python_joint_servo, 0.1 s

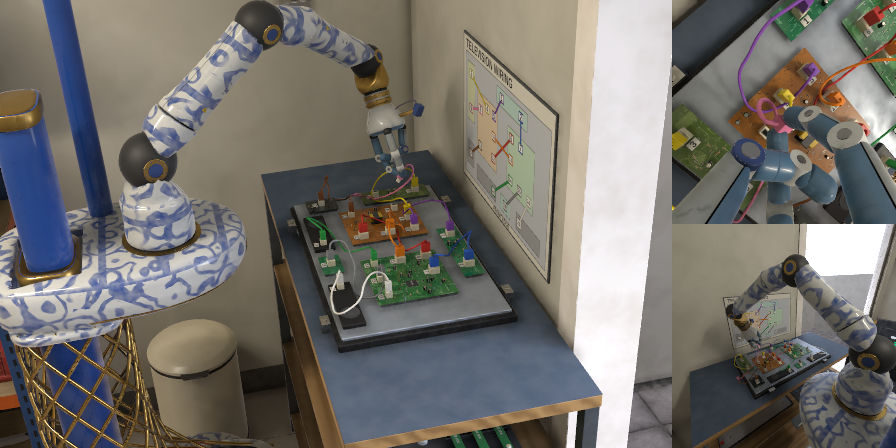R joints -13 44 17 82 -43 66 -150, 592 107 139, 15 -44 -89, -95 -31 0, 17, tips 0 28 102, 12 2 149, -9 -1 147. Torso joints 590. Base. Camera 104 -1693 1053, 16 86 -49, 97 -22 -6
arm.servo_j([-0.226, 0.772, 0.291, 1.439, -0.759, 1.153, -2.618])
arm.gripper.move(0.017)
arm.move_thumb(0.000, 0.028, 0.102)
arm.move_index(0.012, 0.002, 0.149)
arm.move_middle(-0.009, -0.001, 0.147)
torso.move(0.590)
base.move(0.000, 0.000, 0.000)

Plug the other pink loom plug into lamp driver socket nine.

arm.servo_j([-0.320, 0.684, 0.204, 1.651, -0.951, 0.968, -2.365])
arm.gripper.move(0.002)
arm.move_thumb(0.000, 0.028, 0.101)
arm.move_index(-0.001, -0.001, 0.143)
arm.move_middle(0.003, -0.002, 0.141)
